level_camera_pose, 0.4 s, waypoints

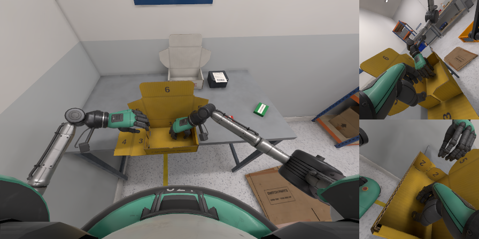R 3 549 302, 0 100 2, -100 0 2, 32, tips 15 23 124, 21 71 125, 4 70 125, -12 70 122, -27 72 109. L -165 444 281, 37 90 22, -91 40 -11, 31, tips 15 -24 124, 21 -70 125, 4 -70 125, -12 -71 121, -28 -72 109. Base. Head 0 52. Camera 1417, 0 80 60, 100 0 0
R501637325500600502400500502032t500500500i500500500m500500500r500500500l500500500 L459611320537590522409540489031t500500500i500500500m500500500r500500500l500500500 B500500500 E500500

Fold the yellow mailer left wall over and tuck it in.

R501639325502600502400502502025t500501500i500499500 L459611320538590522409541488031l500499501 E499500
